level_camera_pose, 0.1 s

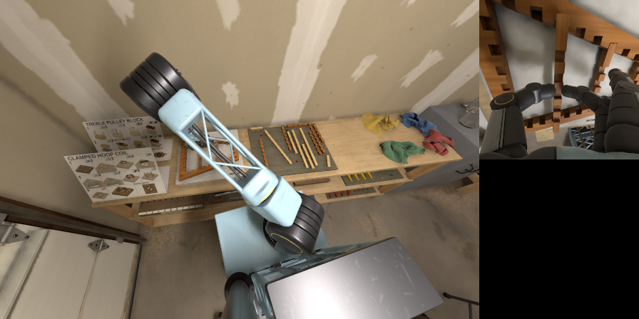R -259 843 629, 16 99 1, 98 -16 15, 9, tips 0 -18 158, 30 98 175, 0 14 160, -30 98 176. Base. Head -16 57. Camera 929, 0 84 54, 100 0 0
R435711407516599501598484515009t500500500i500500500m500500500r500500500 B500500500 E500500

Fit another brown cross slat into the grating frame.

R436712407515599501598485515000t500505498m500492496
